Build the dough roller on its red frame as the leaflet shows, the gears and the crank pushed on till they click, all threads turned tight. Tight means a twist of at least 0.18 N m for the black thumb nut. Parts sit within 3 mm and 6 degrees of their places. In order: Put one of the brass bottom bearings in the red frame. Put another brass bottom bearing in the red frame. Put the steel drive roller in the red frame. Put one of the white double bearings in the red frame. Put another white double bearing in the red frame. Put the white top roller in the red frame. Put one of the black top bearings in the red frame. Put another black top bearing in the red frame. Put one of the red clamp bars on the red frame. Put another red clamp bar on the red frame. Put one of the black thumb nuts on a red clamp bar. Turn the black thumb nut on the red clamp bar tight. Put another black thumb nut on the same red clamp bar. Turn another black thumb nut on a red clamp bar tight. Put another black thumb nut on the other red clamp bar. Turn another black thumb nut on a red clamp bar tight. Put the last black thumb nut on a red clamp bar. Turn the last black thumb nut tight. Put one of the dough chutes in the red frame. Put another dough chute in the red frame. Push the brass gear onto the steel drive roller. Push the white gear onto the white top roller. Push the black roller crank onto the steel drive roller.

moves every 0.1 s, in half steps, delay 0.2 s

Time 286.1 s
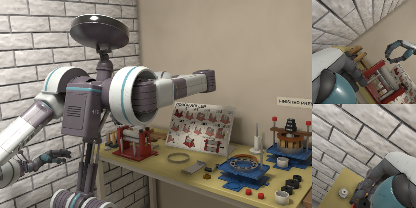C512 R432617697499600499424500564016t520538652i534575654m508574654e556551633 L366645633600505495495504400060t521482653i530402655m506402654e328607506

hold
hold
R502502501
R502506501500500504500
R501510503499500506500
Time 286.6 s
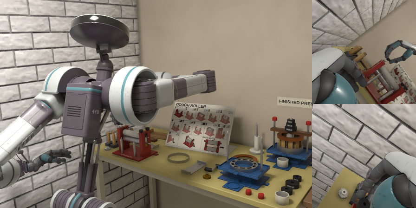C512 R431617697499600499424500564016t520538653i533575654m508574654e556552633 L365645633600505495495504400060t521482653i530402655m506402654e328607506

R502510504
R501510503499500502500
R500512500
R500512500
R500500500t500507498i500497499m500495498
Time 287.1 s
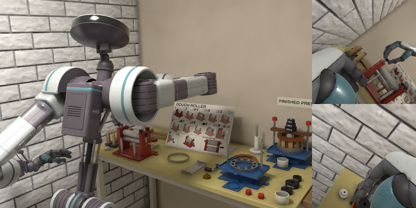C512 R432620698496600498424498565016t520538653i533575654m508574654e557555632 L365645633600505495495504400060t521482653i530402655m506402655e328607506

hold
hold
hold
hold
hold
